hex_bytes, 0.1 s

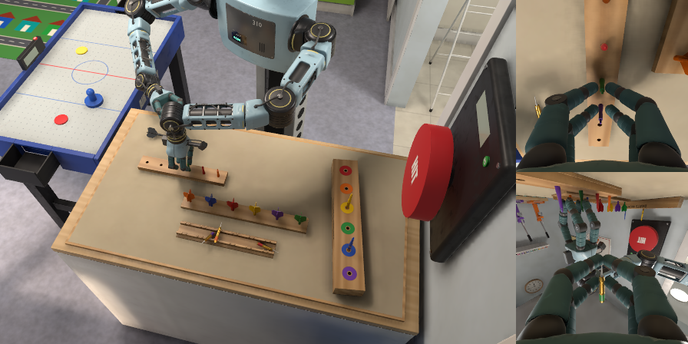R -271 999 946, 57 -8 -82, 82 0 57, 0, tips 19 -5 130, 19 8 130, -19 10 131, -19 -11 131. L -247 1083 813, -2 100 0, -19 -1 -98, 8, tips 19 12 131, 19 -13 131, -19 -12 131, -19 13 131. Base. Camera 1142, 0 81 58, 100 0 0

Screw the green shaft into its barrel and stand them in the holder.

800800800800800800FFF800800800800800800800800800800800800800800800800800800FFF8007E98008008148008008148008007DF800800800800
